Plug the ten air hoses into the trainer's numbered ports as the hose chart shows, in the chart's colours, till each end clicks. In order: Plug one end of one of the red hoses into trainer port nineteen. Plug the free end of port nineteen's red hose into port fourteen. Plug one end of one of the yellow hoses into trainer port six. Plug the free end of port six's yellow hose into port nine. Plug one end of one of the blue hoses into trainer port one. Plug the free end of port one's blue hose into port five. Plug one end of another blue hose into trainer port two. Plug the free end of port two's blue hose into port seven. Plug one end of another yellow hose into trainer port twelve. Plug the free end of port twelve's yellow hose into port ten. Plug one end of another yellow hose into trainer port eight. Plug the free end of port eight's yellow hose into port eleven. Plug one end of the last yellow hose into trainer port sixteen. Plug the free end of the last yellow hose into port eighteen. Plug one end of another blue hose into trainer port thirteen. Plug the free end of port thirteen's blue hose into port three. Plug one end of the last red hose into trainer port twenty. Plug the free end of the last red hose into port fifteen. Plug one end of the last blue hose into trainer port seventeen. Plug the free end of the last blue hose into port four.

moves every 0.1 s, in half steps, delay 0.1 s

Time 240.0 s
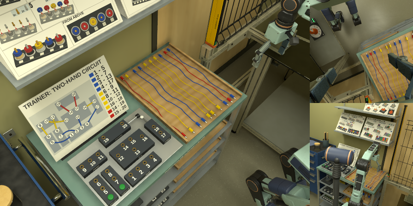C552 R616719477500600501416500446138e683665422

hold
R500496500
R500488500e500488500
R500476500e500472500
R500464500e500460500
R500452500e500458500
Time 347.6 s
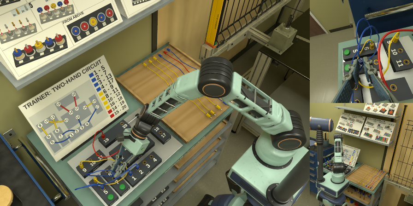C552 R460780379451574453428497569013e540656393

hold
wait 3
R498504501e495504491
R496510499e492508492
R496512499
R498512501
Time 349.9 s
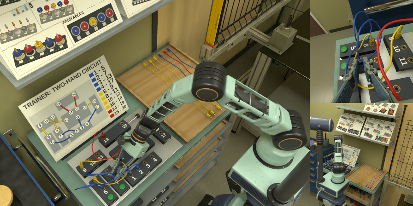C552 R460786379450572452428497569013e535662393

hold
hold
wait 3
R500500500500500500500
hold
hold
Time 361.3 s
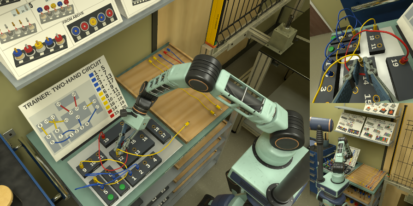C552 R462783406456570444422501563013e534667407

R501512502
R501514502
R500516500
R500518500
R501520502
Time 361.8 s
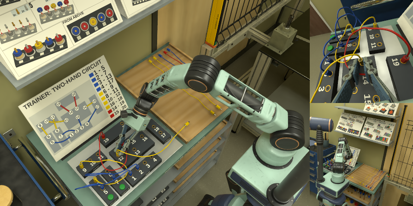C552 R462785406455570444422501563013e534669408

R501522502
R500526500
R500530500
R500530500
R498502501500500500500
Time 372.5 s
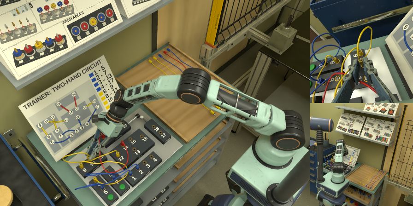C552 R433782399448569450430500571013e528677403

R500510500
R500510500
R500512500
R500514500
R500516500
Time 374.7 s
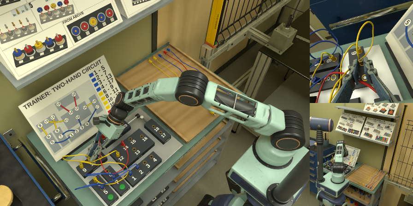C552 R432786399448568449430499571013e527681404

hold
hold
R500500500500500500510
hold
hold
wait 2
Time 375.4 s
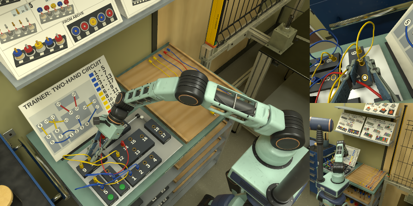C552 R432786399447568449430499571023e527681404

hold
R508480506503500497500
R516458514505498497500
R530428527512494499500
R539412539518488499500
R540392541522482498500
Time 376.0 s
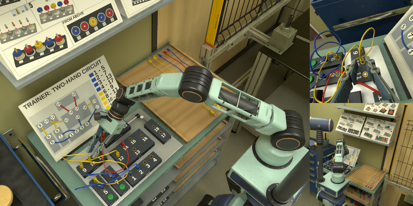C552 R436778403449571451428497570023e530672402

R540386541528480497500e543428468
R546392548532478498500e545432465
R555410558534476497500
R569454579534476497500
R581494592532478498500
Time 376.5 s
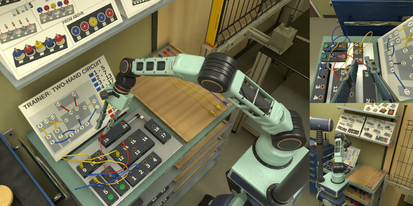C552 R447752413457582462418482555023e543653396

R587512601531478498500
R589514600528478497500
R588516599530480496500e522482513
R586518597531480498500e522484511
R588516599531480498500e523484515
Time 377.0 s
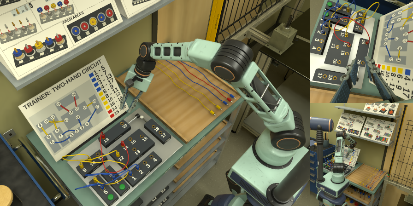C552 R472751441464592481409470528023e551646399

R589516600531480498500
R587516601531480498500
R586516599531480498500
R586514597530482496500
R586514597530482496500
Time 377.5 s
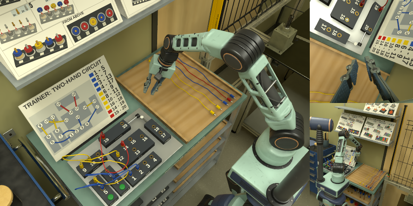C552 R496756468467594501406467501023e558641406

R586514599531480498500e526494535
R585516600531480498500e527498540
R571522605532480498500e525506553
R545530608533478499500e519518565
R504542609533478499500
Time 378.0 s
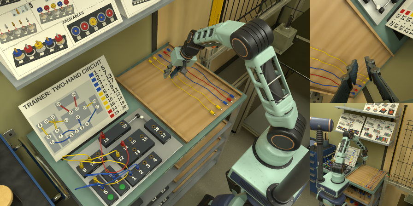C552 R518760495466592522407472475023e566640417

R467552608532480498500
R443556604531480498500
R437556604531480500500
R437554606532480502500
R436552602531480500500
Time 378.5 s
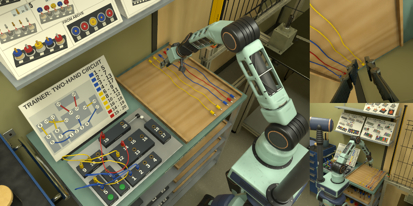C552 R511774525462584540414485450023e564655439

R440548595529482501500
R444544585525484502500
R458532569521488503500
R470518543515492502500
R483506523
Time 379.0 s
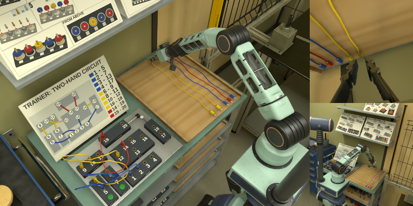C552 R497787548456573552423499436023e567678458

R489502505503498503500
R494502500501498502500
R500500500
hold
R498502499
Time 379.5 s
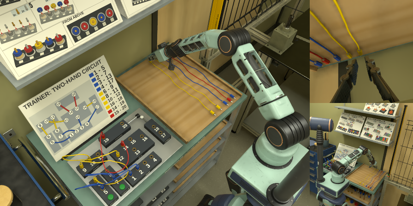C552 R495788551454571553425501434023e569682461

R498518501
R496534499502500501500
R498538501
R501530502
R498516499
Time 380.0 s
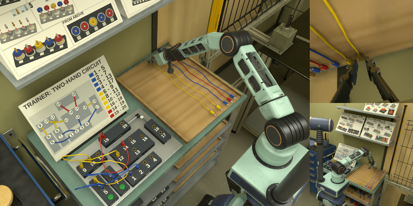C552 R495794551454570554425501434023e573687465

hold
hold
R500502500500500500477
hold
hold
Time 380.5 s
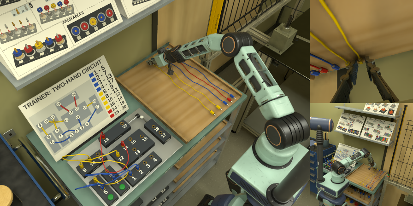C552 R495795551453570554425501434023e574689466

hold
hold
hold
hold
hold
R503478495498500501500
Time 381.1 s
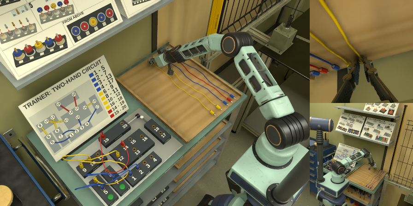C552 R495796551453570554425501434013e574690466

R505452488498502501500
R507424471494506500500
R506418453487508499500
R504416437484512500500
R503420425477514500500
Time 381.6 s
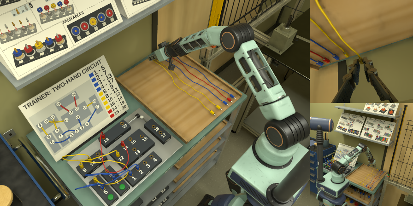C552 R496780543455573551422496437013e570674457

R505426418475518498500
R503426417475520498500
R505428416475518498500
R502428415475518498500
R500432413475518500500
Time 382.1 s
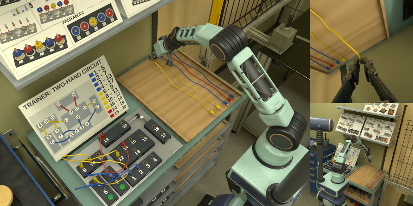C552 R497762523461582542415484451013e554655428

R499434411475518500500
R499438411473516499500
R494440408473516499500
R491444405475518498500
R491446403475518498500
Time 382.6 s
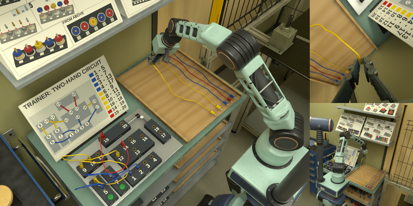C552 R496743497466590526408473472013e555644408

R490448401473516501500e518476450
R490448401473516501500
R490450401473516499500
R490448401473516499500
R488448402473516501500
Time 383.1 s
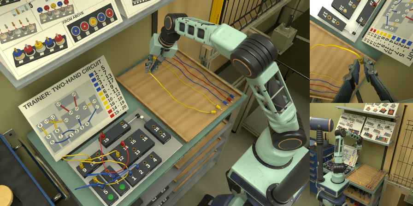C552 R494730473467594512406468492013e562637395

R486448402475518500500
R478452402473518501500
R468458403473516501500
R454468407473516499500e495502481
R441476410473518499500e479510483
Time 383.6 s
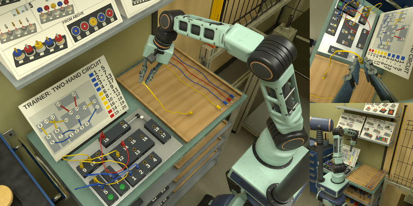C552 R487716444467594493407468517013e570632388

R430484415473516501500e470516487
R427488420474516503500e466520490
R425496421474518503500
R426508418472518503500
R436532424472518503500
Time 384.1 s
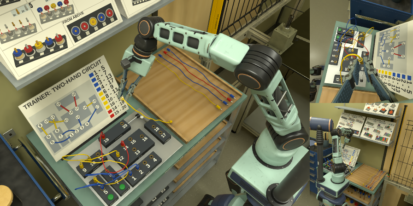C552 R470713424464591478411474537013e562636384

R448556429470520504500
R465578439472520503500
R479592452474518503500e472520495
R486598456476518502500e468524496
R487600458475518500500e467528501
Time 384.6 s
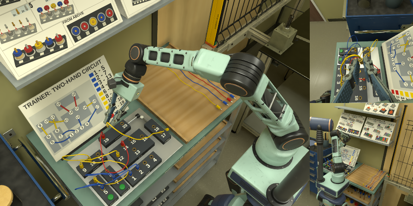C552 R457731405457581460420486559013e554642383

R489600457477516500500e464532505
R489602459480514501500e460536506
R490602463484512502500e460542505
R491604465490510501500e457548503
R492600469494506500500e459550501
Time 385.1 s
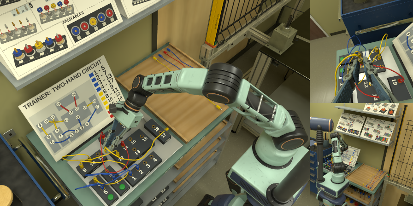C552 R454756394451573452428497569013e543652384

R493594473e460550498
R495576481e468542498
R497550488
R498524494
hold
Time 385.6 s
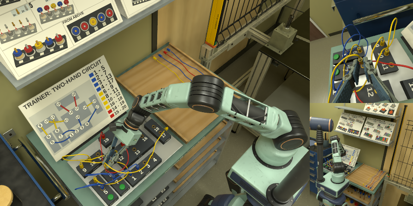C552 R452779388450572451430500571013e534664384

hold
hold
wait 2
R502504499498502501500
R502508501
R502512501
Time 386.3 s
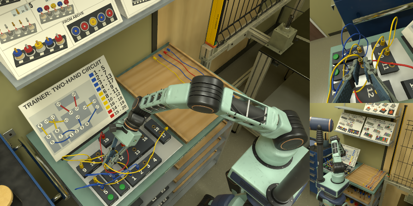C552 R452779387450571451430500571013e533664384

R500512500
R499512498
R500510500
R500510500
R500510500
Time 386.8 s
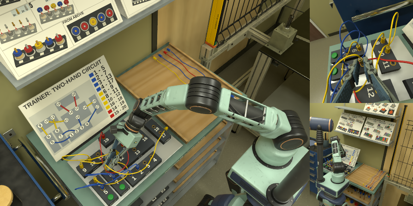C552 R452782388449571451431500572013e532666385

R502510499
R502510499
R500512500
R501514502500500500500
R501516502
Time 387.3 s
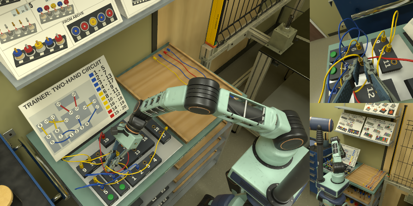C552 R453784387449571451430500572013e531668385

R501518502
R501518502
R499522502
R498526501
R500528500
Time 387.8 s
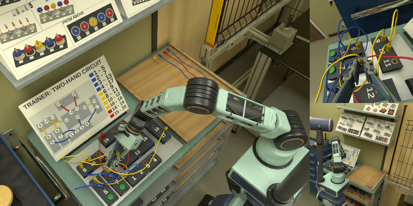C552 R453786387448570450430500572013e530669387

R501526502
R501530502
R498504501500500500500
R498504501503500497500
hold
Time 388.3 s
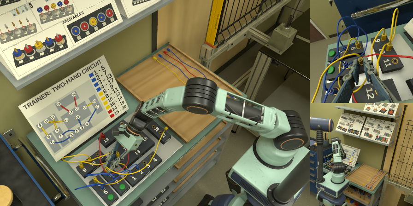C552 R452787387448568449430500572013e530670388

R500504500501502498500
hold
hold
R501504502502500499510
R501504502503500497500
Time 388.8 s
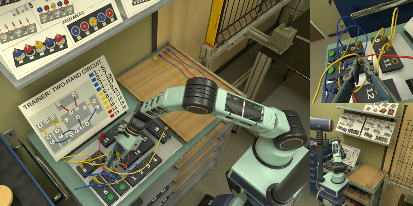C552 R452787387448570450431500572013e530670387

hold
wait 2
R500502500
hold
hold
R508480506
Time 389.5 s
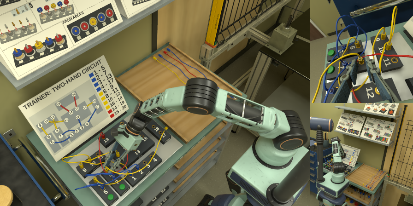C552 R452787388449571451431500572023e530669386

R517454516501500498500
R529424530506500492500e538440488
R539406537513500486500e552426478
R541392539516498483500e563422473
R540382541520498480500e568428469
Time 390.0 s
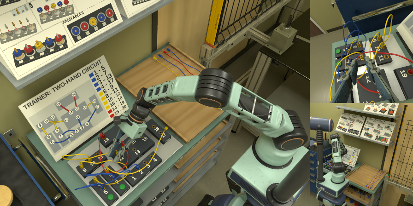C552 R460770394454577456431500572023e538657384

R546388548523500477500e564440468
R555406558522500475500e553454475
R572446576522498475500e534472489
R584482591520498476500
R593502599520500476500
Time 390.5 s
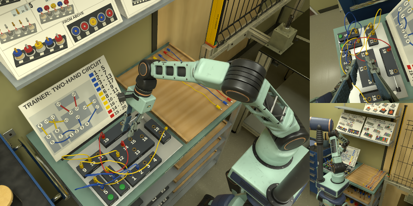C552 R473747408469590471431499572023e554643378

R595506601521500478500
R592518598523500477500e494504502
R586536591522500475500e479516497
R572570574522498475500e460534496
R555600560523498477500e442550493
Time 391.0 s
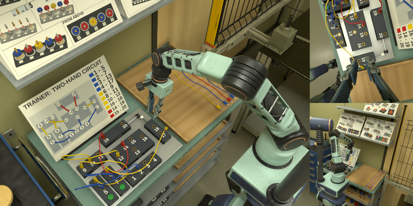C552 R499753435490599491430499572023e554642380

R543608544522500480500e437560490
R535598536518500481500
R526574526513500486500
R517550518510500491500
R510524508
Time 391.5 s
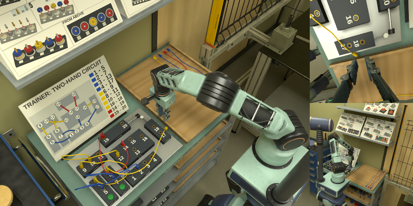C552 R509777446506600506430500571023e540656379

R502508501
R500500500
R500500500
R501502498500498500500
R506512490500494500500
R509522481500488500500
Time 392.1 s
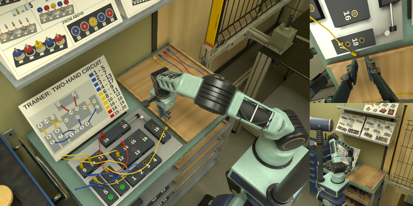C552 R510779446507599508430500571023e538658378

R512530474500482500500
R514534474501482502500
R509534481501488502500
R506530492500494500500
R503528497
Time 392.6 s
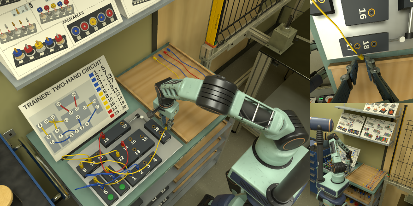C552 R513787440505599509421499561023e539657378

R501526498
R500516500
hold
R500500500
R500500500498500501477
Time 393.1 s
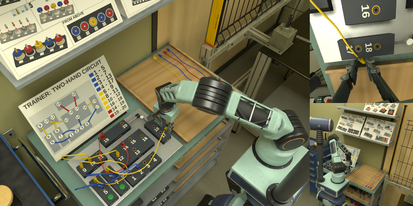C552 R513792440506599509420499560023e537660379

R500500500
hold
hold
hold
hold
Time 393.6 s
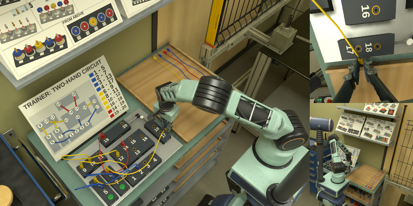C552 R513792440506600508420500561012e537660380

hold
hold
R497476497
R494448493
R489418489495500505500
R485396490490502509500e553440496
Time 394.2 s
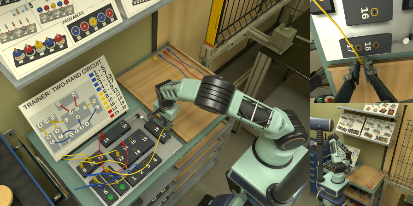C552 R512787440505600508420500560011e539657378

R481380493483504513500e563436510
R475378490476504519500e567438526
R459380484471504522500
R440394477469504525500
R412428464469504525500
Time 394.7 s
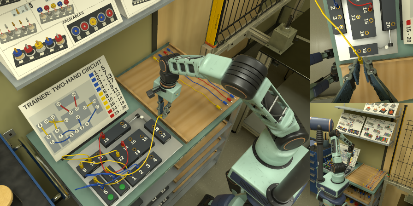C552 R506757436490599492422498563011e556641381

R390464453470506527500
R380488447471506524500
R378496446473504524500e458534520
R378500446474504526500e455538518
R377508444474506526500e456542522
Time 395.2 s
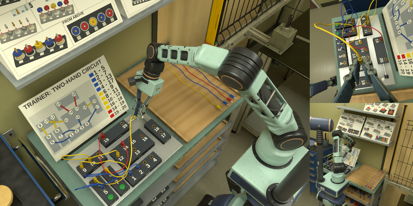C552 R478746424469589468425498567011e552644389

R385528450472506526500e452550529
R394552454472506528500e445562535
R411582462474506526500e442572540
R432602470477506523500e445582544
R451608480482506517500e452584538
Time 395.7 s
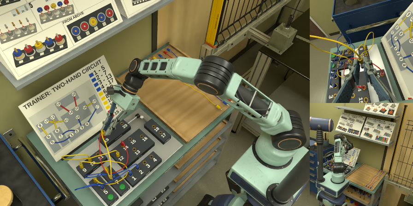C552 R449756411450570449428499569011e538659397

R468600488489504511500e460580527
R481580491
R490556494499502502500
R498526499
R500510500
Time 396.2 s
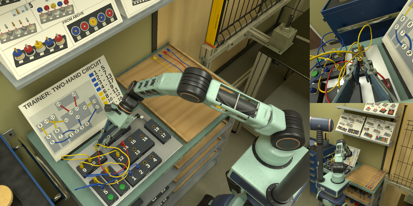C552 R441779407443560444430500571011e528677403

hold
hold
R500504500499504496500
R501508498496506493500
R501508498495506491500
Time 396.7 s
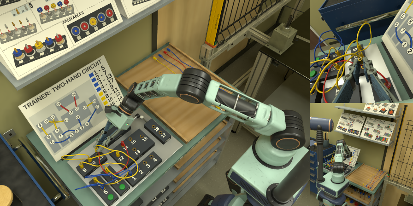C552 R441780407443561445431500572011e528678403

R499506498496506493500
R499504498
R499502498499502498500
hold
hold
